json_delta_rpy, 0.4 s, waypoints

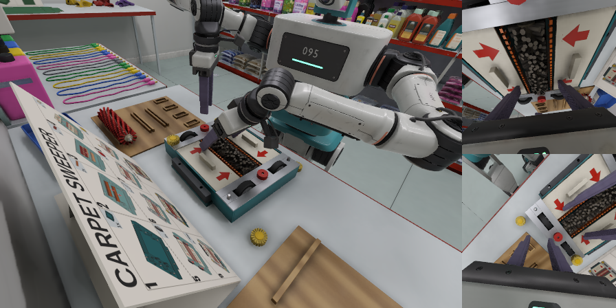R 387 -190 104, 0 0 -100, 85 53 0, 46. L 444 -79 62, -10 -58 -81, 99 -17 0, 100. Base. Camera 821 239 428, -62 -45 -65, -64 77 8

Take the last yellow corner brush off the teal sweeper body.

{"right": {"position": {"x": 94.6, "y": 12.1, "z": -1.5}, "rotation": {"roll": 0.0, "pitch": -0.2, "yaw": 30.0}}, "left": {"position": {"x": -0.1, "y": -0.2, "z": -15.8}, "rotation": {"roll": 1.6, "pitch": -0.1, "yaw": -0.2}}}
